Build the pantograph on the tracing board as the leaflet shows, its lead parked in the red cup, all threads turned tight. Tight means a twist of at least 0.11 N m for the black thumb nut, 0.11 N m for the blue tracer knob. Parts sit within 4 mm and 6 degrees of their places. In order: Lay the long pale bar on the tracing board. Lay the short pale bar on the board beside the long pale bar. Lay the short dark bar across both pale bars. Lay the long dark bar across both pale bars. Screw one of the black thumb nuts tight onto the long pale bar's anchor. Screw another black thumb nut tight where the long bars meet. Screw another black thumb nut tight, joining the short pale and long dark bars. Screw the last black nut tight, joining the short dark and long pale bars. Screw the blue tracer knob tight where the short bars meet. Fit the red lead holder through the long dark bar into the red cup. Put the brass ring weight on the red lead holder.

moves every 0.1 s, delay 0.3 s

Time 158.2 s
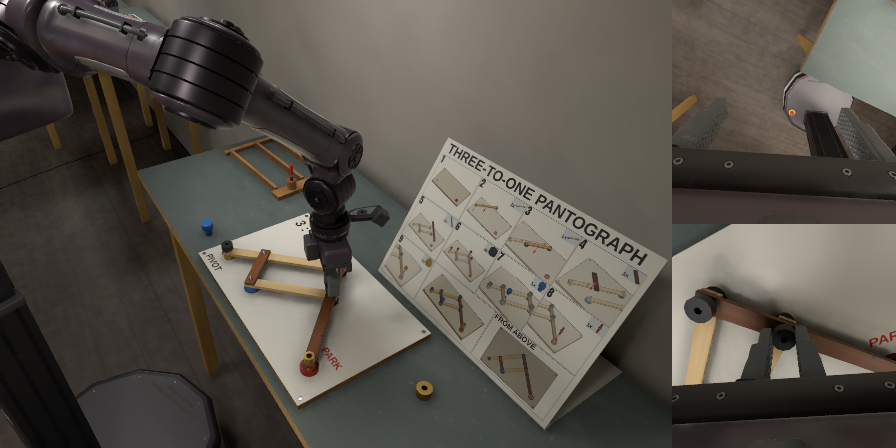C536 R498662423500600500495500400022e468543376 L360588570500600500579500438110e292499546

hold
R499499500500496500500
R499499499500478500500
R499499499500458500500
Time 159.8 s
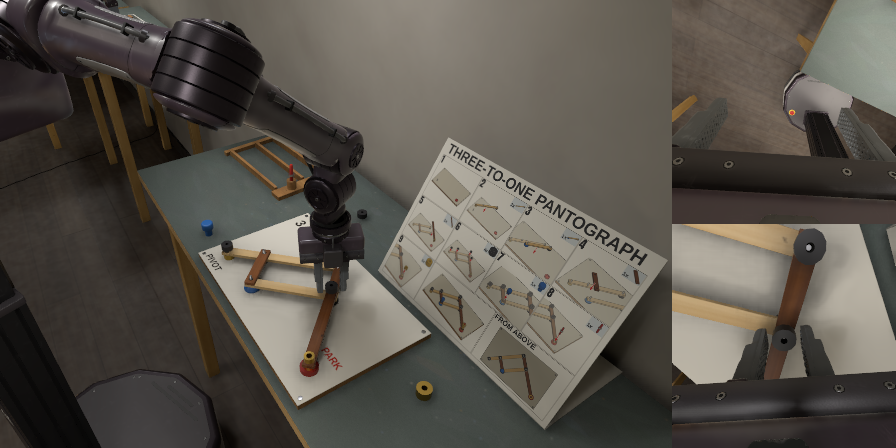C536 R498662424499600499595501531032e468543376 L361588570500600500579500438110e292499546

R499499499500447500500
R499499499500448500500
R499499500501448500500
R499499500501448500500
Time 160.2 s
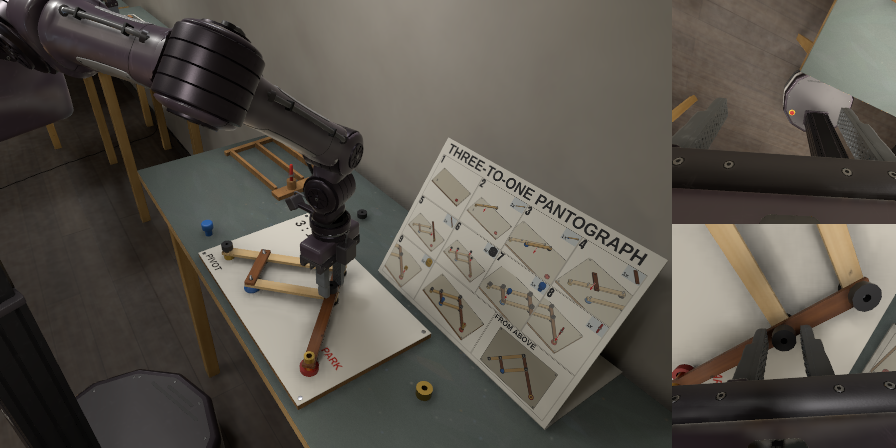C536 R498662423500600499545501589032e468543376 L360588570500600500579500438110e292499546

R499499499500448500500
R498499500500447500500
R498499500500447500500
R499499500500448500500
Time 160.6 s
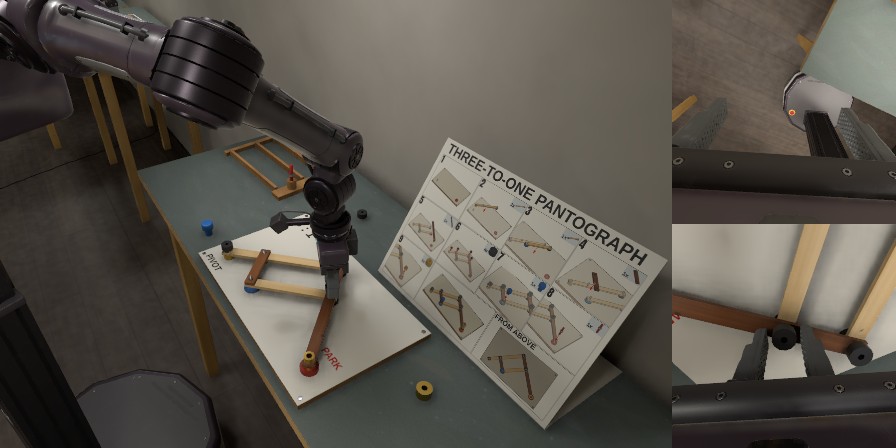C536 R498662423500600499468500595032e468543376 L360588570500600500579500438110e292499546

R499499500500448500500
R499499500500451500500
R499499499500469500500
hold
